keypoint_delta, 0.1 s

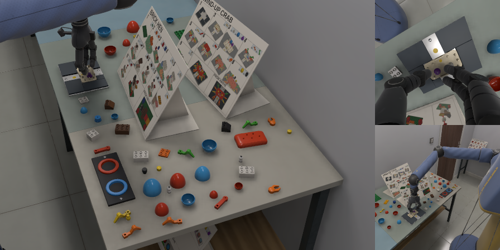R -372 1136 1637, 0 100 1, 16 -1 99, 26, tips 0 -25 176, 15 24 178, -15 24 178. Base. Camera 1999, 1 66 75, 100 -1 0

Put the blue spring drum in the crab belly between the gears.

R502485491500500495501500504t500499500i500502500m500502500
